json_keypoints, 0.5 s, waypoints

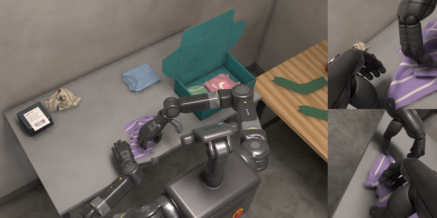R 430 -49 30, 0 0 -100, 10 100 0, 47, tips 15 15 124, 21 78 125, 4 77 125, -13 77 122, -27 78 110. L 454 74 29, 41 -14 -90, -89 15 -42, 50, tips 14 -14 124, 21 -79 125, 4 -79 125, -13 -80 121, -28 -82 109. Base. Camera -349 486 1560, 48 -36 -80, -57 -82 3
{"right": {"points": [429.6, -49.1, 150.0, 426.5, -82.2, 29.9, 432.9, -15.3, 30.1], "thumb": [15.2, 15.3, 124.4], "index": [20.8, 78.0, 125.1], "middle": [4.3, 76.9, 124.8], "ring": [-12.9, 77.5, 121.9], "little": [-27.4, 77.7, 110.0]}, "left": {"points": [405.1, 91.3, 136.9, 422.5, 79.2, 13.7, 484.9, 68.7, 43.4], "thumb": [13.6, -14.4, 124.4], "index": [20.6, -79.3, 125.3], "middle": [4.1, -79.3, 125.2], "ring": [-12.6, -79.9, 121.3], "little": [-27.7, -81.9, 109.2]}, "base": [0.0, 0.0, 0.000]}

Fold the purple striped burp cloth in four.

{"right": {"points": [431.1, -54.4, 163.2, 427.8, -89.0, 43.6, 433.4, -23.1, 42.7], "thumb": [15.2, 15.4, 124.6], "index": [20.6, 78.0, 125.0], "middle": [4.4, 77.1, 124.8], "ring": [-12.9, 77.9, 121.7], "little": [-27.3, 80.2, 109.5]}, "left": {"points": [405.0, 92.2, 133.8, 420.0, 81.0, 9.4, 487.3, 69.5, 41.4], "thumb": [12.6, -8.3, 124.4], "index": [20.7, -79.1, 125.3], "middle": [4.1, -79.1, 125.2], "ring": [-12.6, -80.3, 121.3]}, "base": [0.1, 0.0, 0.000]}
